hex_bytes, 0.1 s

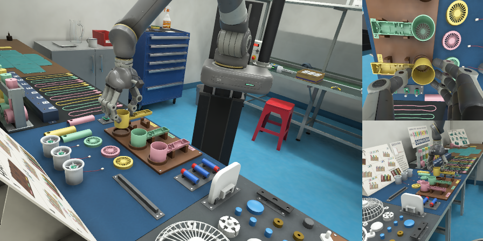R -170 405 885, 0 100 -1, -71 -1 -70, 50, tips 0 -36 176, 30 33 178, 0 37 179, -30 32 177. Base. Camera 502, 5 42 91, 99 -12 0

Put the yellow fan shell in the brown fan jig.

7E67E782E800800800C50800800800800800800800800800800800800800800800
